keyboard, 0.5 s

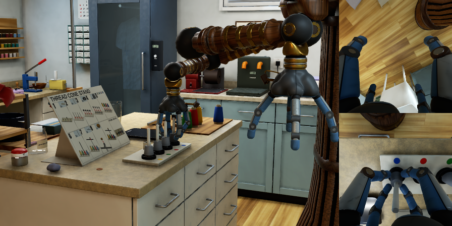R 17 457 2070, 0 100 0, -93 0 -38, 43, tips 0 -31 178, 34 0 179, 0 31 179, -29 0 178. L 335 279 1265, 0 100 0, 18 0 98, 195, tips 0 110 179, 110 0 179, 0 -110 179, -110 0 179. Base. Camera 1376, 0 17 99, 100 0 0

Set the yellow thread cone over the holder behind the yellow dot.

R> r12 z5 index -3 0 0 middle 0 -2 0
